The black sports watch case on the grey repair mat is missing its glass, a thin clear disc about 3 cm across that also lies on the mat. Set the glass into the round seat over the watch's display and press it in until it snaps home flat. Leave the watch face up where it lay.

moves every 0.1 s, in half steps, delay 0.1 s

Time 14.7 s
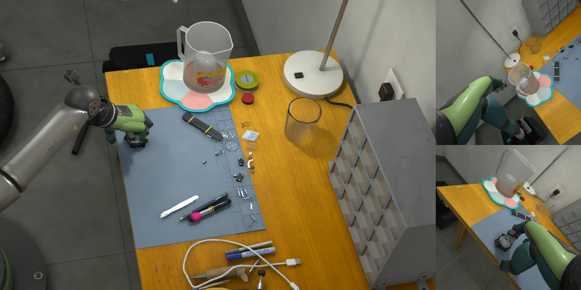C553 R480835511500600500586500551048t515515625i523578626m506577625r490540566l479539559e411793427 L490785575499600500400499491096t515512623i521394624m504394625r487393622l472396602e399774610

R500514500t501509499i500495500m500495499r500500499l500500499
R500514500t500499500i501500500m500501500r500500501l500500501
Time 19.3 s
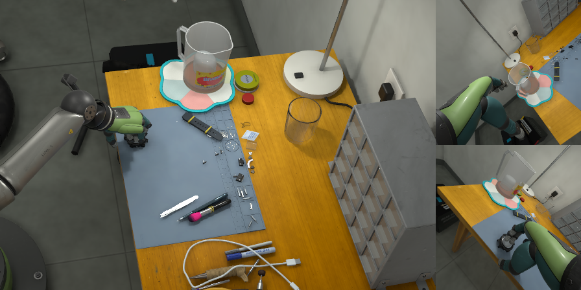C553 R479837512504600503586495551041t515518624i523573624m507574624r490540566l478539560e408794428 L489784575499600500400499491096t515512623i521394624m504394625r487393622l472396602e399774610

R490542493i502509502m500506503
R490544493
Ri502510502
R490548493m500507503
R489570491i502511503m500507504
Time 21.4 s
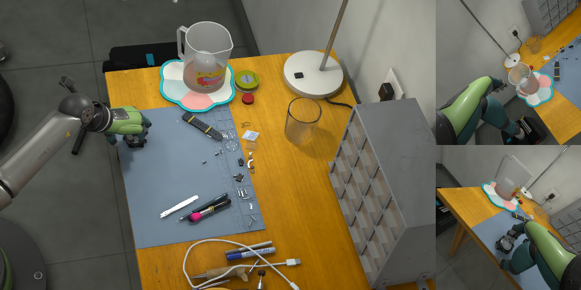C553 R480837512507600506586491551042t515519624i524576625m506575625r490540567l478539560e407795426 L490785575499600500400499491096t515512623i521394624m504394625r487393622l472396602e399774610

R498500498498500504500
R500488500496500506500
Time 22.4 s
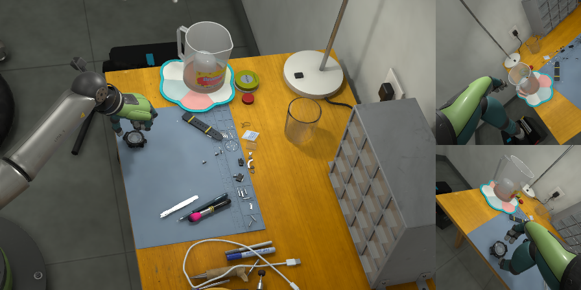C553 R482829514498600498586502551042t515519624i524575625m507575625r490540567l478539560e415791432 L490785576499600500400499491096t515512623i521394624m504394625r487393622l472396602e399774610

R500476500t500494500i500506500m500506500
R496452498t500488500i500512500m500512500
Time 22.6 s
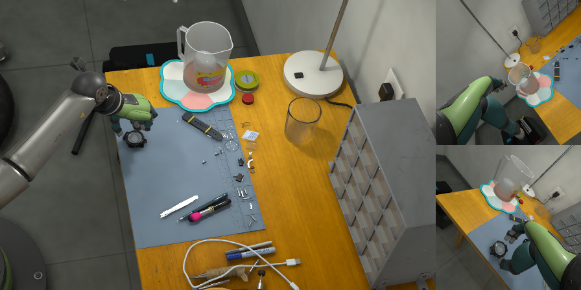C553 R482829514498600498586502551042t515519624i524575625m507575625r490540567l478539560e415791432 L490785575499600500400499491096t515512623i521394624m504394625r487393622l472396602e399774610

R487426491t500484500i500516500m500516500
R475414484t500482500i500517500m500517500
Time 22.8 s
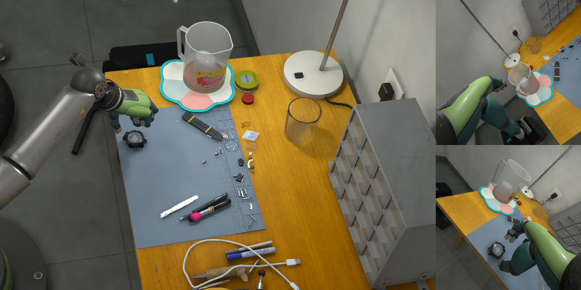C553 R482824514498600499586502551053t515513624i524581625m507581625r490540567l478539560e416790431 L490785575499600500400499491096t515512623i521394624m504394625r487393622l472396602e399774610

R467420480t500484500i500515500m500517500
R463440478t500486499i499510500m500514500
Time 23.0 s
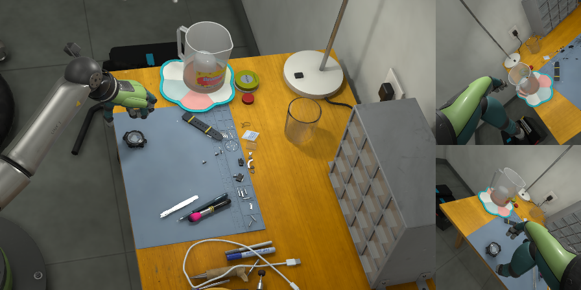C553 R480815512499600499586502551076t515502625i524593625m507592626r490540567l478539560e417789429 L490785575499600500400499491096t515512623i521394624m504394625r487393622l472396602e399774610

R465460480i499505500
R473476484i500504499
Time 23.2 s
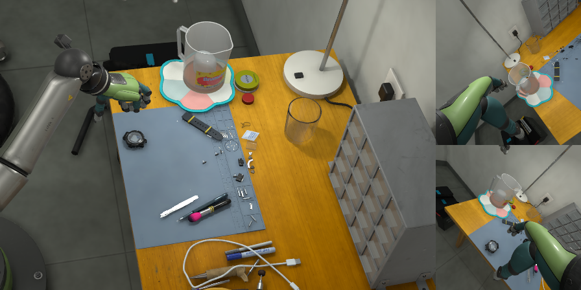C553 R476808510499600499586502551096t515491624i524602625m507603626r490540567l478539560e417788427 L490785575499600500400499491096t515512623i521394624m504394625r487393622l472396602e399774610

R485488491
hold
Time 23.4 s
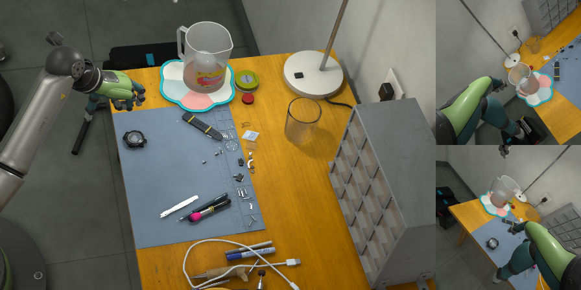C553 R472805508499600499586502551096t515489623i523603625m507606626r490540567l478539560e416789425 L490785575499600500400499491096t515512623i521394624m504394625r487393622l472396602e399774610

R500500500
hold
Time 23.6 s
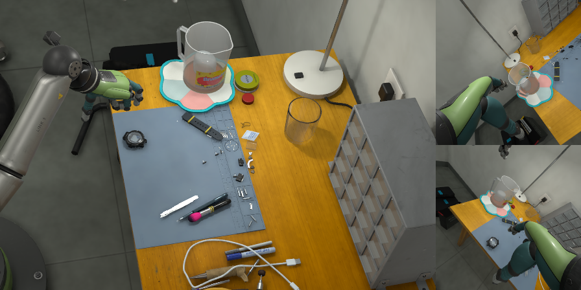C553 R472804507498600499586502551096t515488623i524606624m507606626r490540567l478539560e416789425 L490785575499600500400499491096t515512623i521394624m504394625r487393622l472396602e399774610

hold
hold
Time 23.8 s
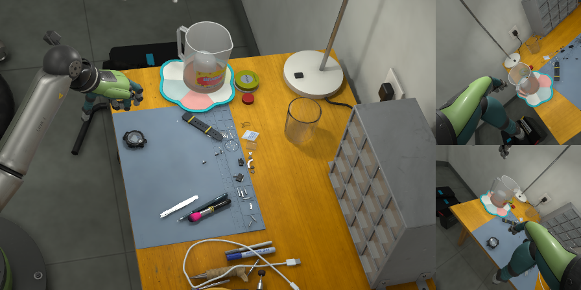C553 R472804507498600498586502551096t515488623i524606624m507606626r490540567l478539560e416789425 L490785575499600500400499491096t515512623i521394624m504394625r487393622l472396602e399774610

hold
hold
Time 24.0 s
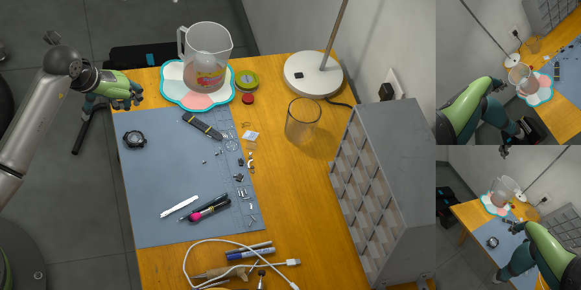C553 R472804507498600498586502551096t515488623i524606624m507606626r490540567l478539560e416788425 L490785575499600500400499491096t515512623i521394624m504394625r487393622l472396602e399774610

hold
hold
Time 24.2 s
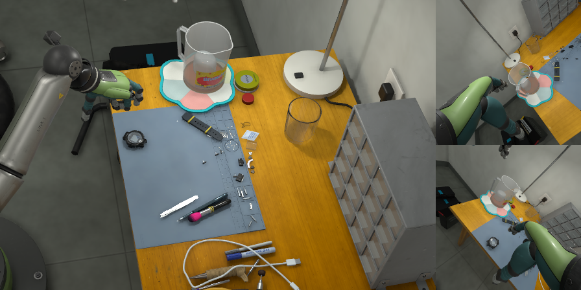C553 R472804507498600498586502551096t515488623i524606624m507606626r490540567l478539560e416788425 L490785575499600500400499491096t515512623i521394624m504394625r487393622l472396602e399774610

done
